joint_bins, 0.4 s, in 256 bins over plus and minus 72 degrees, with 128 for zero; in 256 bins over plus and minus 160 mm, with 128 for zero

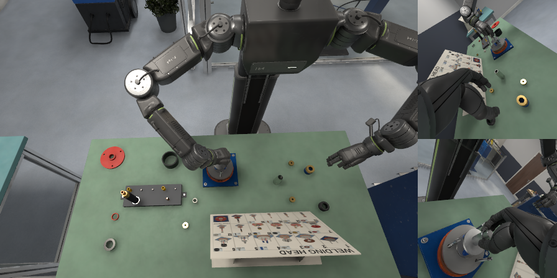R joints 64 63 -90 103 115 -63 -89, 380 -213 131, -2 5 -100, -42 91 5, 14, tips 12 25 104, 19 52 105, 6 52 105, -8 36 47, -18 35 42. L joints 73 72 -90 115 103 -47 -43, 426 217 201, 0 0 -100, -25 97 0, 43, tips 13 -12 104, 20 -68 105, 5 -67 105, -9 -34 56, -18 -32 50. Torso joints 765. Base. Camera 700 -251 936, -46 -1 -89, 3 100 -2

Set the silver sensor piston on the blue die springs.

128 128 128 128 128 128 128 56 127 111 134 130 139 132 128 136 131 128 128 128 128 128 128 128 128 128 128 128 128 128 137 128 128 128 128 128 128 128 128 128 128 128 128 128 128 128 128 128 128 128
